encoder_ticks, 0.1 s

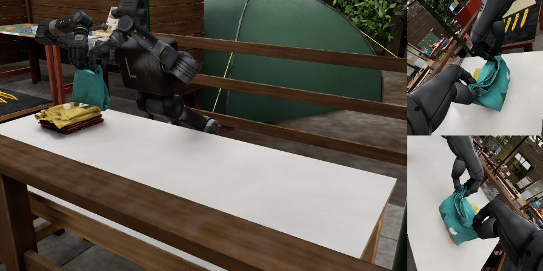R joints 129 43 -75 126 87 -75 54, 428 -51 224, 12 9 -99, 80 58 15, 0, tips 11 49 120, 17 58 125, 3 61 127, -12 53 122, -27 54 109. L joints 112 42 -58 122 87 -82 39, 445 62 224, 10 -10 -99, -71 68 -15, 2, tips 14 -43 122, 17 -60 125, 4 -60 125, -13 -54 122, -27 -55 109. Torso joints 130. Base. Camera 1640 1359 600, -78 -51 -36, -55 84 1
3511,2540,1197,3484,3041,1190,2658,0,11,49,120,17,58,125,3,61,127,-12,53,122,-27,54,109,3326,2525,1383,3436,3032,1115,2494,2,14,-43,122,17,-60,125,4,-60,125,-13,-54,122,-27,-55,109,130,0,0,2048

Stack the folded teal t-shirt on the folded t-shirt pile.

3495,2531,1188,3452,3038,1195,2622,0,20,75,105,20,37,116,4,47,120,-12,53,121,-27,54,109,3323,2514,1370,3410,3023,1106,2483,0,20,-73,105,20,-38,116,5,-49,120,-13,-53,122,-27,-55,109,130,0,0,2048
